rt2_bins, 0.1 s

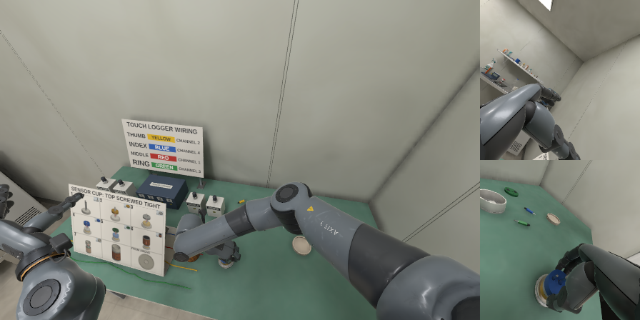R 418 5 54, 0 -2 -100, -34 -94 2, 46, tips 17 13 124, 26 75 125, 6 75 125, -14 43 56. L 429 387 469, 99 12 -3, 10 -92 -38, 96, tips 17 13 122, 29 -106 123, 6 -107 125, -18 -107 121. Base. Camera 134 -11 777, 75 -10 -65, -13 -99 0

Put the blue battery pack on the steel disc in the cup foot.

0 128 128 128 128 128 128 130 128 128 128 128 128 128 128 128 128 128 128 128 128 128 128 128 128 128 0 128 128 128 128 128 128 128 128 128 128 128 128 128 128 128
